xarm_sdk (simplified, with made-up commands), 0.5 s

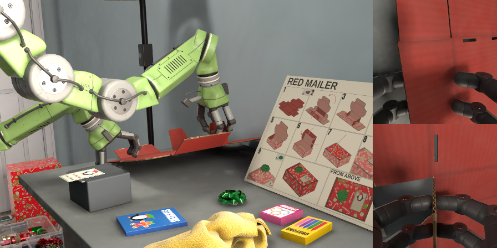R 675 -81 866, 21 10 -97, 0 99 10, 0, tips 19 -7 130, 18 7 130, -18 6 130, -18 -8 130. L 466 86 785, 58 -1 -82, 82 -2 58, 39, tips 19 28 130, 18 -27 130, -18 -28 131, -18 28 131. Base. Camera -95 -1250 1169, 49 85 -19, 86 -50 -5
right.set_servo_cartesian([674.8, -80.6, 865.9, 174.0, 12.2, 178.8])
right.set_gripper_position(0)
right.move_thumb(18.8, -7.2, 129.6)
right.move_index(18.4, 7.0, 129.7)
right.move_middle(-18.4, 6.3, 129.9)
right.move_ring(-18.4, -8.2, 129.9)
left.set_servo_cartesian([465.8, 86.0, 785.2, 144.8, 0.0, 88.6])
left.set_gripper_position(261)
left.move_thumb(18.5, 27.5, 130.5)
left.move_index(18.4, -27.2, 130.0)
left.move_middle(-18.4, -27.7, 130.9)
left.move_ring(-18.4, 27.7, 130.6)
base.move(0.0, 0.0, 0.0)

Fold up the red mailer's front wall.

right.set_servo_cartesian([674.3, -80.6, 820.6, 174.0, 12.2, 178.8])
right.move_thumb(18.8, -1.1, 125.5)
right.move_index(18.4, -3.1, 123.1)
right.move_middle(-18.4, -4.5, 123.0)
right.move_ring(-18.4, 2.5, 123.8)
left.set_servo_cartesian([473.5, 85.4, 785.4, 144.8, 0.0, 88.6])
left.move_thumb(18.5, 27.3, 130.6)
left.move_index(18.4, -27.5, 130.1)
left.move_middle(-18.4, -27.3, 130.8)
left.move_ring(-18.4, 27.6, 130.5)
base.move(0.1, 0.1, 0.0)
